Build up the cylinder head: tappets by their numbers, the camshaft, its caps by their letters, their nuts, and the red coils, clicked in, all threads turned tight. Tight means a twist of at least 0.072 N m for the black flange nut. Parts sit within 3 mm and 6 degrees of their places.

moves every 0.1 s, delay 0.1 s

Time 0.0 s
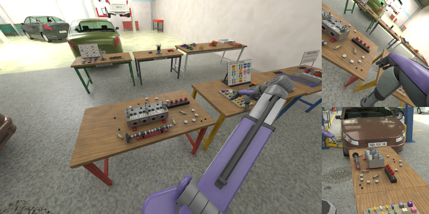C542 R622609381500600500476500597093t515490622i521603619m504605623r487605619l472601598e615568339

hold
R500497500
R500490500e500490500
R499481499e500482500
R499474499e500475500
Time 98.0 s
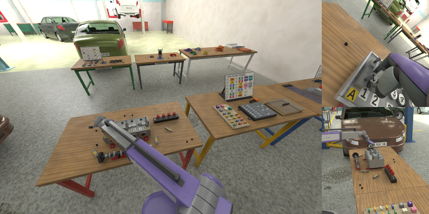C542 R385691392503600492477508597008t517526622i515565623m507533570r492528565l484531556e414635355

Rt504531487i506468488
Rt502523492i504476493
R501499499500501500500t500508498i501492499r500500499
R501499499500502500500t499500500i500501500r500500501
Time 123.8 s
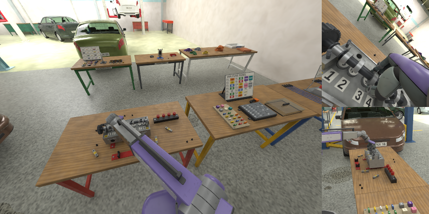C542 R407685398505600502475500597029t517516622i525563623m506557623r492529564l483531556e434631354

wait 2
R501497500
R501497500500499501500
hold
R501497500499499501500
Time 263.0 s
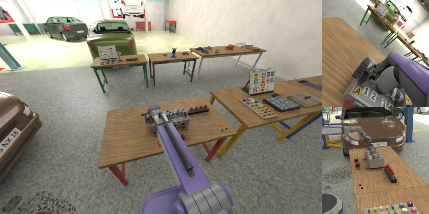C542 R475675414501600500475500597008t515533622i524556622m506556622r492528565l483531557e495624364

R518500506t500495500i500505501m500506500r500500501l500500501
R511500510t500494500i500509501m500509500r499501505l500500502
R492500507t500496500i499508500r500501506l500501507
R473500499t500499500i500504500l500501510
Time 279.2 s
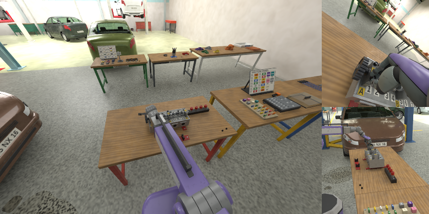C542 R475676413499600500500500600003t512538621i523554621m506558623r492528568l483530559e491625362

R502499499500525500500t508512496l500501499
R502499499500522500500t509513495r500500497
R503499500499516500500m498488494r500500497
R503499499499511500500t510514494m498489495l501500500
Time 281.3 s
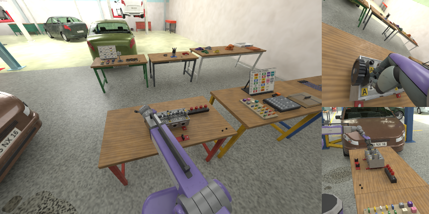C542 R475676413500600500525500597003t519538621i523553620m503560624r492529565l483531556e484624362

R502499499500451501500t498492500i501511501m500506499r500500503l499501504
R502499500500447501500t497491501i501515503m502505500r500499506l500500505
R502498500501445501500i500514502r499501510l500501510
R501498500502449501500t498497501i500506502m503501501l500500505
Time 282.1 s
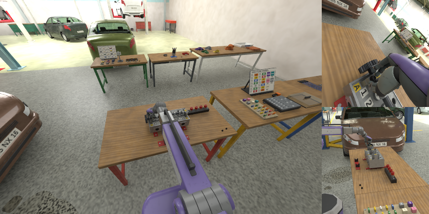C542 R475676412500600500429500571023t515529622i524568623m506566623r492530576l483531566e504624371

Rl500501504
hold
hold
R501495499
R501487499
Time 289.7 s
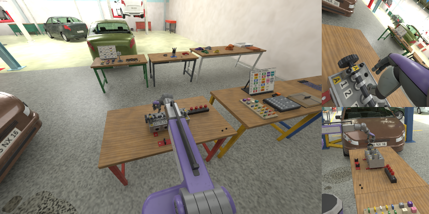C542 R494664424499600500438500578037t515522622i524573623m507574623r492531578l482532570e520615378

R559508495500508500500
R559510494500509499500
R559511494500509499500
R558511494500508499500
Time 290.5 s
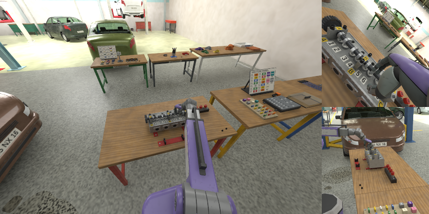C542 R538671420499600500456499590037t515522622i524573623m507574623r492531578l482532570e550621371

R557511494500508499500
R558511494500508500500
R558511494500508500500
R558511495500508499500
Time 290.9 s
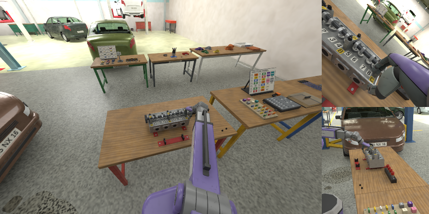C542 R564677417499600500468499595037t515522622i524573623m507574623r492531578l482532570e571626368

R558512495500509499500
R558511495500509499500
R558511495500509499500
R558511495499508499500
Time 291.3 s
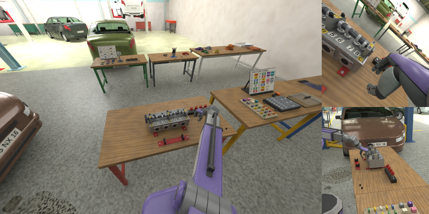C542 R584681415499600501478499598037t515522622i524573623m507574623r492531578l482532570e584629366

R557511494499508499500
R557511494500508499500
R557511495500508499500
R557513495500508499500
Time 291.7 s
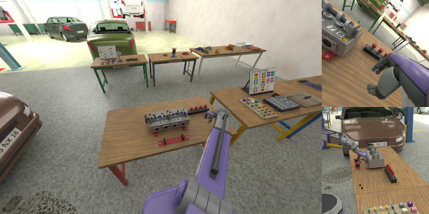C542 R610686413499600500490500600037t515522622i524573623m507574623r492531578l482532570e605634365

R557515495500509499500
R556517494500509499500
R554520495500508499500
R552524495500507499500
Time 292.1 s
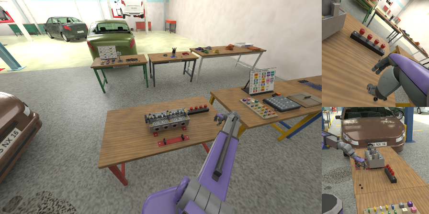C542 R630692411499600500501500600037t515522622i524573623m507574623r492531578l482532570e618638364

R547532496500507500500
R539536496500506500500
R525535498500504499500
R512528499
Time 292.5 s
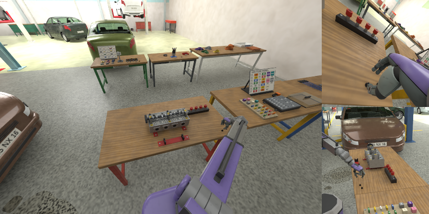C542 R651706409499600500511500599037t515522622i524573623m507574623r492531578l482532570e635652364

R504516499500501499500
hold
hold
hold
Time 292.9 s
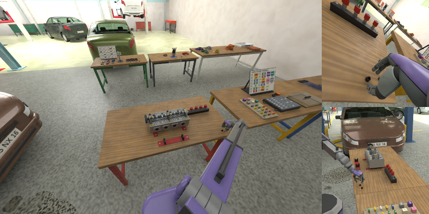C542 R653712409500600500512500599037t515522622i524573623m507574623r492531578l482532570e636655364

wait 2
R498499500
hold
R498500500
hold
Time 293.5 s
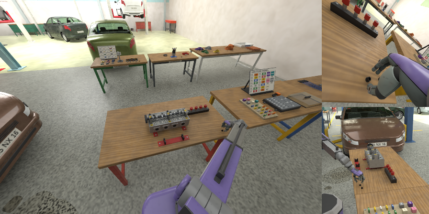C542 R652712409500600500512500599037t515522622i524573623m507574623r492531578l482532570e636655364

R499499499
hold
R500501500t500502500i500499500m500497500
R500509501t500505500i500497500m500494500
R499515502
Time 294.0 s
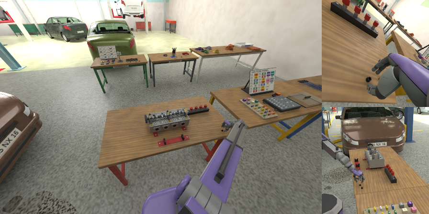C542 R652713409500600500512500599035t515523622i524573623m507572623r492531578l482532570e636657364

R499517501t500504500m500494500
R499513500t500504500i500497500m500494500
Rt500504500m500494500
R499501500t500504500m500494500
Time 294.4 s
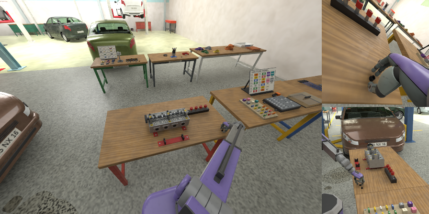C542 R652719410500600500512500599024t515528622i524569623m507565623r492531578l482532570e636661364

Rt500504500i500497500m500494500
Rt500504500m500494500
Rt500504500
Rt500504500i500497501
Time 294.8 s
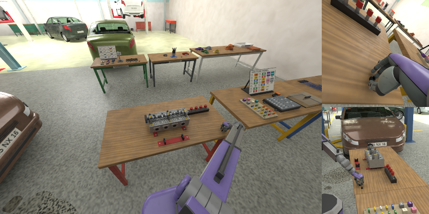C542 R652719410500600500512500599015t515532622i524566623m507558623r492531578l482532570e636661365

Rt500499500
R500500499i500496500
Ri500494499
Ri500494499
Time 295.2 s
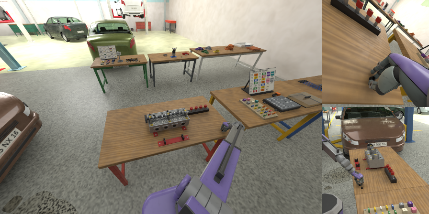C542 R652719410500600500512500599013t515531622i524563623m507557623r492531578l482532570e636662365

Ri500495499
Rt500507499i499499500m499496499l501500500
Rt500509498i499500500m499495498r500499496l501499497
Rt500507498
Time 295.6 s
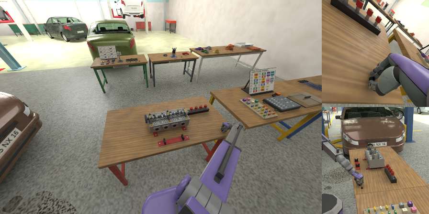C542 R652719410500600500512500599009t515533622i524558622m506556623r492531578l482532570e636662365

Rt500507498i500498500m500494498r500499496l501499496
Rr500499496l501499496
Rm500493497r500499496
Rt499507498r500499496l501500496
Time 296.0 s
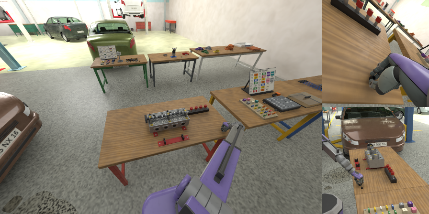C542 R652719410500600500512500599007t516534622i523557622m507556624r492530573l483531565e636662365

Rr500499496
Rr500499496l501500497
R498496501t499508497r500499496l501500497
R492485503500499500500r500500496
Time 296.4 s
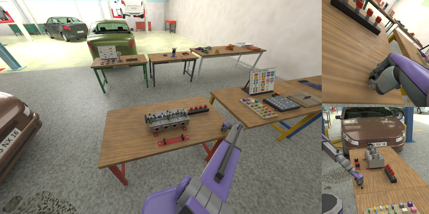C542 R652719410500600500512500599007t516534622i523556622m507556623r492529569l483531561e636661365

R482475506500498500500t499509497i499499500m499493497
R468471511500497500500t499509497i499498500m499492497r500500497l501500499
R456473517500495500500r500500497l500500499
R450474519500494500500t499510497
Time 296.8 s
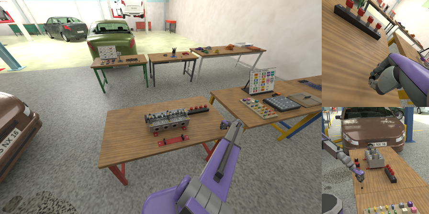C542 R644710413500600500509500600006t516534622i523556622m506556624r492529566l483531558e626653368

R450474519500494500500m499491496r499500497l500500499
R449474519500495500500t499511496i500498499
R450474520500495500500t499512496i500497499m500490495
R450474519501495501500t499513495i500496499m500490495
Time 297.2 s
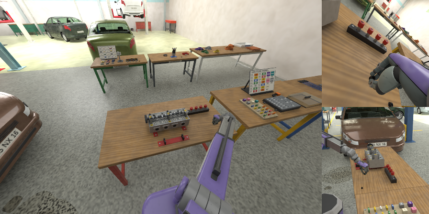C542 R626701420501600500502500600006t516535622i523556621m506555624r492528564l483531557e614646372

R450475519501494501500
R450474519500494501500m499492496
R450475519500494500500t499511496
R451474519500495500500
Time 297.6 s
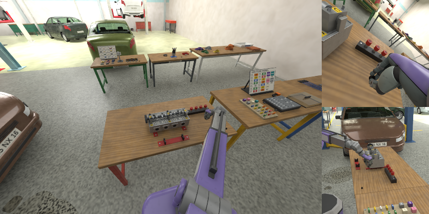C542 R604690429500600500494500600004t515536622i524556621m506554623r492528564l482531557e595635380

R450474519501495501500
R450474519500495501500t499509497i499497499m500493496
R450475518500494501500i499498499m500493497
R450474519500494500500t499508497m500494497
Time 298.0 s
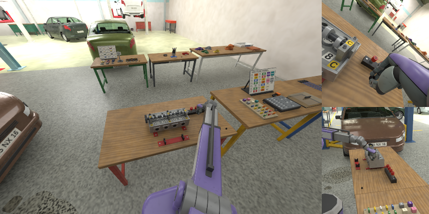C542 R587681436500600500487500599004t515536622i524556621m506554623r492528564l482531557e584629386

R451475519501494500500t499509497m499493497
R451476519501495500500t499511496i499496499m499491496
R456482516500495501500
R467494512500496501500
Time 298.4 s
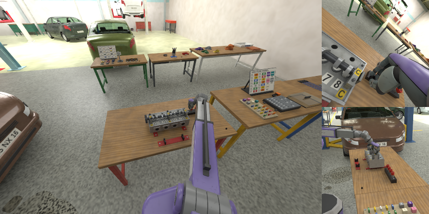C542 R567672444501600500480500598005t515535622i523556621m506555623r492528564l482531557e569621393

R479504508
R489506504
hold
hold
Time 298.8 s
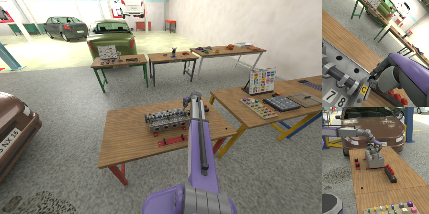C542 R556671448500600500476500597005t515535622i523556621m506554623r492528564l482531557e562621397

hold
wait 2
R501499498
R502499498
hold
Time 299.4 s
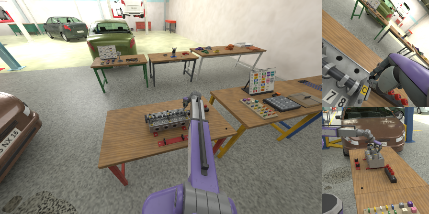C542 R557671448500600500476500597005t515535622i523556621m506554623r492528564l482531557e562621397

hold
hold
R500502499503499498500
R500506498505499496500
R500507498504500496500
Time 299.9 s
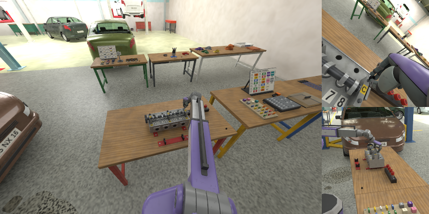C542 R557673448502600503475497597005t515535622i523556621m506554623r492528564l482531557e561622395

R500505499
R500504500
R500504499
hold
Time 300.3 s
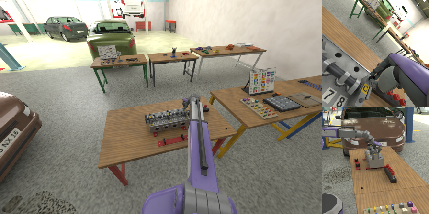C542 R557675448504600505476497597004t515535622i523556621m506554623r492528564l482531557e560624395

R500501499
hold
hold
R500499500500498500500t500508497m500495497
R500499500500497500500t500503499i500499500m500498499r500500499
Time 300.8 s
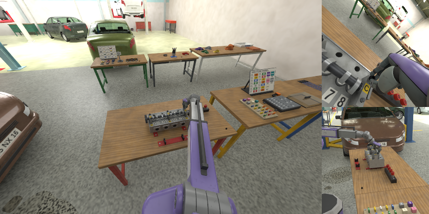C542 R557675448504600505476497597004t515535622i524556621m506553623r492528564l482531557e560625394

R500499500500499500500t500499500i500501500m500501500r500500501
R502499499500502501500r499500500
R510499501498502502500t499500500i500501500m500501500r499500500
R517500503495501504500t499499500i500501500m500501500r500500499
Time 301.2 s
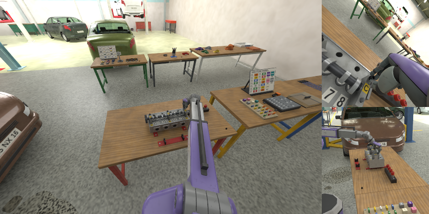C542 R558675448503600504475497597008t515533622i524558622m506555623r492528564l482531557e562624395

R515500508t499497500i499502501m500503500
R503500510t500494500i499506501m500509500r500500503l500500503
R481499503m500511500l500500505
R467499493t501497500r499502509l500501510
